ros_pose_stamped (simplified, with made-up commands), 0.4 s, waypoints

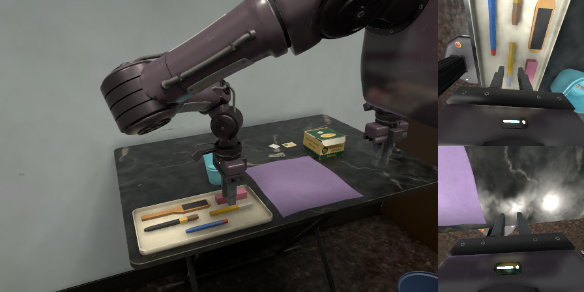R 354 -215 823, 0 -1 -100, -2 -100 1, 26. L 380 257 801, 0 0 -100, 100 0 0, 30. Base. Camera -281 505 1272, 86 -29 -42, -33 -94 -3
right_pose: {position: {x: 0.3539, y: -0.2151, z: 0.8234}, orientation: {x: 1.000, y: -0.012, z: -0.002, w: 0.003}}
right_gripper: {position: 0.0257}
left_pose: {position: {x: 0.3796, y: 0.2572, z: 0.8011}, orientation: {x: -0.706, y: -0.709, z: 0.002, w: 0.000}}
left_gripper: {position: 0.0300}
base: {forward: 0.0000, left: 0.0000, turn_left: 0.000}

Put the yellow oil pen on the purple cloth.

right_pose: {position: {x: 0.3541, y: -0.2151, z: 0.8233}, orientation: {x: 1.000, y: -0.012, z: -0.002, w: 0.003}}
left_pose: {position: {x: 0.3780, y: 0.2572, z: 0.7688}, orientation: {x: -0.706, y: -0.709, z: 0.001, w: 0.000}}
base: {forward: -0.0001, left: 0.0001, turn_left: 0.000}
